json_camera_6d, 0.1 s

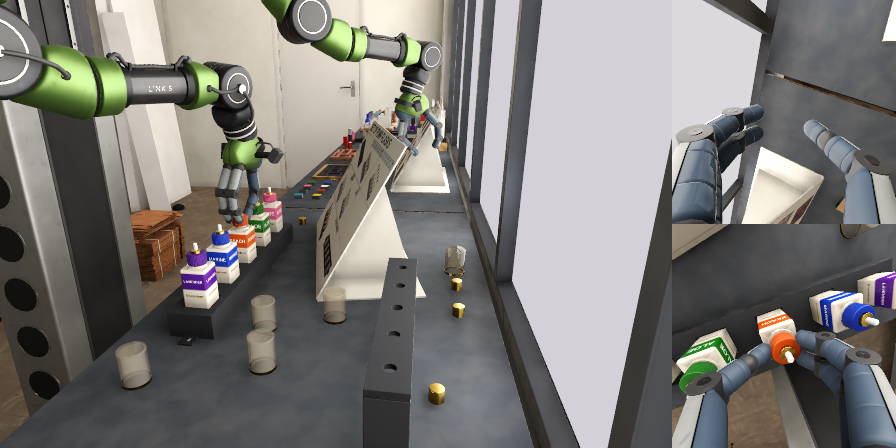R -180 -18 860, -7 99 10, -37 6 -93, 22, tips 0 -20 145, 12 19 146, -12 19 146. L 243 -211 1244, 36 91 23, -93 34 12, 40, tips 0 29 146, 12 -28 147, -12 -28 147. Base. Camera 377, -2 -95 -32
{"right": {"position": [-0.180, -0.018, 0.860], "rotation": [0.926, 0.100, -0.365, -0.372, 0.063, -0.926], "gripper": 0.022, "thumb": [0.000, -0.020, 0.145], "index": [0.012, 0.019, 0.146], "middle": [-0.012, 0.019, 0.146]}, "left": {"position": [0.243, -0.211, 1.244], "rotation": [-0.032, 0.254, -0.967, -0.933, 0.339, 0.119], "gripper": 0.040, "thumb": [0.000, 0.029, 0.146], "index": [0.012, -0.028, 0.147], "middle": [-0.012, -0.028, 0.147]}, "base": [0.000, 0.000, 0.000]}

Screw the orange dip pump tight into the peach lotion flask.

{"right": {"position": [-0.181, -0.019, 0.859], "rotation": [0.988, 0.028, -0.150, -0.152, 0.077, -0.985], "gripper": 0.026, "thumb": [0.000, -0.021, 0.145], "index": [0.012, 0.022, 0.146], "middle": [-0.012, 0.022, 0.146]}, "left": {"position": [0.243, -0.212, 1.244], "rotation": [-0.032, 0.253, -0.967, -0.933, 0.339, 0.119], "gripper": 0.040, "thumb": [0.000, 0.029, 0.145], "index": [0.012, -0.029, 0.147], "middle": [-0.012, -0.028, 0.147]}, "base": [0.000, 0.000, 0.000]}
